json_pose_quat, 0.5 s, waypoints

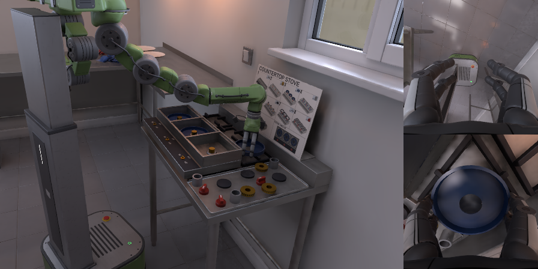R 565 -518 43, 0 0 -100, 86 52 0, 126, tips 19 -73 146, 18 73 146, -18 72 146, -18 -73 146. L 90 453 121, 0 0 -100, 100 6 0, 60, tips 18 38 147, 18 -38 146, -18 -38 146, -18 38 146. Base. Camera -521 -1318 728, 63 65 -43, 73 -68 5
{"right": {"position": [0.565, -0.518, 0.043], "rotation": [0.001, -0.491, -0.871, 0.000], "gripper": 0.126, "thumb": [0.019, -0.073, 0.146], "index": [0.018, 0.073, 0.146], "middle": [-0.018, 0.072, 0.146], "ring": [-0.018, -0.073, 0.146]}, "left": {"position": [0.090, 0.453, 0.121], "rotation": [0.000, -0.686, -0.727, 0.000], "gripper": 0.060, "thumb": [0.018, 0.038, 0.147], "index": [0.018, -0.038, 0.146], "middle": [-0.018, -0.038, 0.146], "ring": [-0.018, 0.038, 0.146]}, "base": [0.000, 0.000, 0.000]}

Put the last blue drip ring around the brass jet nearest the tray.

{"right": {"position": [0.559, -0.515, 0.093], "rotation": [0.000, -0.487, -0.873, -0.001], "gripper": 0.115, "thumb": [0.018, -0.058, 0.150], "index": [0.018, 0.047, 0.152], "middle": [-0.018, 0.050, 0.152], "ring": [-0.018, -0.048, 0.152]}, "left": {"rotation": [-0.001, -0.687, -0.727, 0.000], "index": [0.018, -0.038, 0.147], "middle": [-0.018, -0.038, 0.147], "ring": [-0.018, 0.038, 0.147]}, "base": [-0.001, 0.000, 0.000]}
